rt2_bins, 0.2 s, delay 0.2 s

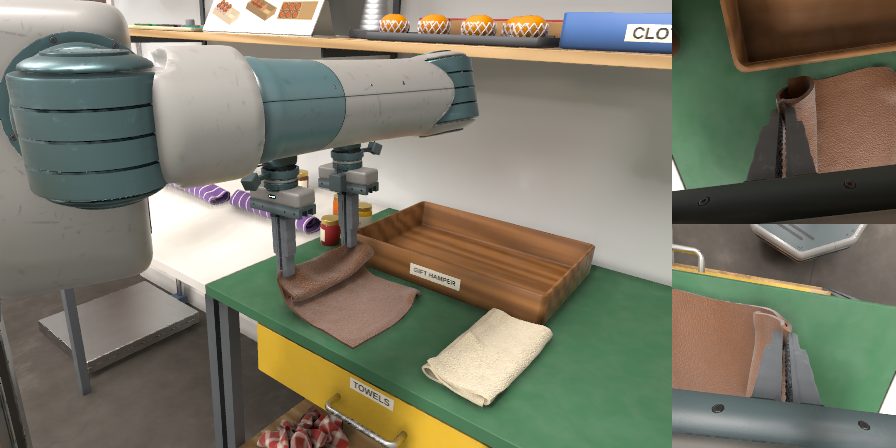R 404 155 83, 2 -5 -100, -37 93 -6, 5. L 587 223 84, 3 -6 -100, 37 -93 7, 5. Base. Camera 41 -682 529, 46 81 -36, 87 -48 3

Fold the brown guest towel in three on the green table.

0 136 106 136 131 129 128 246 137 106 135 131 129 126 246 128 128 128
